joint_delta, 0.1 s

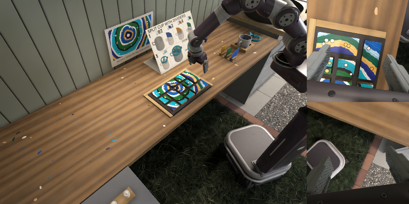R joints 35 43 -2 123 62 35 30, 404 -292 147, 26 43 -87, 84 -54 -1, 94. L joints 64 47 10 87 -160 -52 -144, 298 527 145, 15 -32 -93, -91 -41 0, 94. Torso joints 807. Base. Camera -498 1053 844, 64 -20 -74, -31 -95 -1

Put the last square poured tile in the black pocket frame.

done
